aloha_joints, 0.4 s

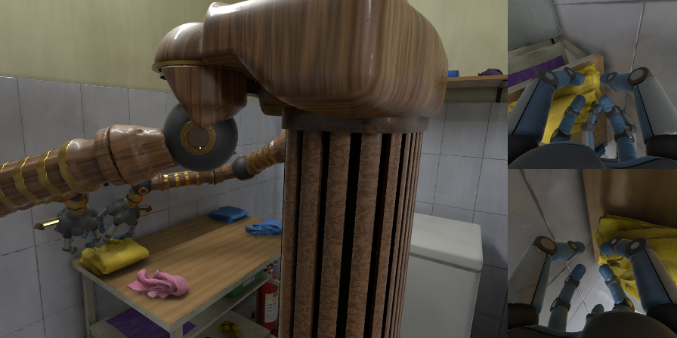R joints 26 66 -92 82 40 -57 -65, 885 -8 92, 57 19 -80, -59 78 -23, 42, tips 0 -31 179, 31 1 179, 0 31 179, -31 0 179. L joints 41 75 -100 93 54 -54 -84, 846 132 115, 49 -21 -85, 75 60 29, 42, tips 0 31 179, 31 0 179, 0 -31 179, -31 0 179. Torso joints 382. Base. Camera -287 607 592, 57 -80 -17, -81 -58 3
[0.722, 1.306, -1.748, 1.616, 0.945, -0.943, -1.465, 0.22, 0.000, 0.031, 0.179, 0.031, 0.000, 0.179, 0.000, -0.031, 0.179, -0.031, 0.000, 0.179, 0.462, 1.157, -1.613, 1.431, 0.701, -0.995, -1.132, 0.22, 0.000, -0.031, 0.179, 0.031, 0.001, 0.179, 0.000, 0.031, 0.179, -0.031, 0.000, 0.179, 0.382, 0.000, 0.000, 0.000]

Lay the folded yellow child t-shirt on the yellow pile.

[0.744, 1.291, -1.742, 1.707, 0.881, -1.017, -1.325, 0.21, 0.000, 0.031, 0.178, 0.032, 0.000, 0.179, 0.000, -0.031, 0.179, -0.030, 0.000, 0.179, 0.535, 1.203, -1.644, 1.572, 0.753, -1.071, -1.160, 0.22, 0.000, -0.031, 0.179, 0.031, 0.000, 0.179, 0.001, 0.031, 0.179, -0.030, 0.000, 0.179, 0.382, 0.000, 0.000, 0.000]
